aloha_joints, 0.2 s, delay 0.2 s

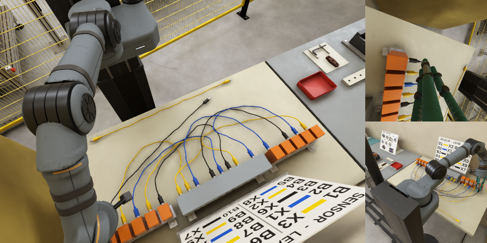R joints 2 18 68 66 -36 67 4, 584 -227 968, -25 -18 -95, -48 -83 28, 25. Torso joints 937. Base. Camera 730 12 1683, -42 17 -89, 44 90 -4
[0.040, 0.321, 1.191, 1.158, -0.629, 1.162, 0.068, 0.20, 0.937, 0.000, 0.000, 0.000]

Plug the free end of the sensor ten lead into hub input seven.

[-0.149, 0.445, 0.947, 1.691, -0.659, 0.820, 0.131, 0.23, 0.937, 0.000, 0.000, 0.000]
